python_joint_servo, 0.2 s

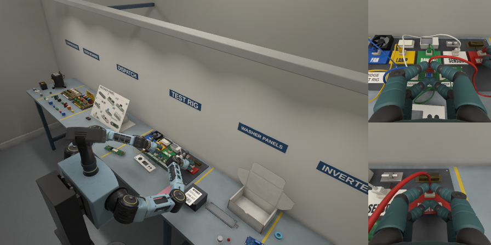R joints 63 19 -75 74 16 -62 156, 696 -84 59, 79 -5 -61, -3 -100 4, 0, tips 19 -7 131, 19 9 132, -19 5 130, -19 -5 130. L joints 75 43 -83 110 33 -73 163, 599 136 129, 74 0 -67, 0 -100 0, 1, tips 19 8 130, 19 -9 129, -19 -5 131, -19 5 131. Torso joints 705. Base. Camera -241 -795 1219, 63 53 -57, 67 -74 5
right.servo_j([1.096, 0.325, -1.305, 1.289, 0.281, -1.084, 2.721])
right.gripper.move(0.000)
right.move_thumb(0.019, -0.007, 0.131)
right.move_index(0.019, 0.009, 0.132)
right.move_middle(-0.019, 0.005, 0.130)
right.move_ring(-0.019, -0.005, 0.130)
left.servo_j([1.304, 0.750, -1.443, 1.918, 0.575, -1.275, 2.842])
left.gripper.move(0.001)
left.move_thumb(0.019, 0.008, 0.130)
left.move_index(0.019, -0.009, 0.129)
left.move_middle(-0.019, -0.005, 0.131)
left.move_ring(-0.019, 0.005, 0.131)
torso.move(0.705)
base.move(0.000, 0.000, 0.000)

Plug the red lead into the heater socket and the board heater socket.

right.servo_j([1.087, 0.313, -1.308, 1.261, 0.271, -1.064, 2.725])
right.move_thumb(0.019, 0.019, 0.114)
right.move_index(0.019, -0.031, 0.103)
right.move_middle(-0.019, -0.029, 0.104)
right.move_ring(-0.019, 0.029, 0.104)
left.servo_j([1.304, 0.749, -1.443, 1.915, 0.576, -1.273, 2.841])
left.gripper.move(0.000)
left.move_thumb(0.019, -0.001, 0.125)
left.move_index(0.019, 0.004, 0.123)
left.move_middle(-0.019, 0.012, 0.121)
left.move_ring(-0.019, -0.012, 0.121)
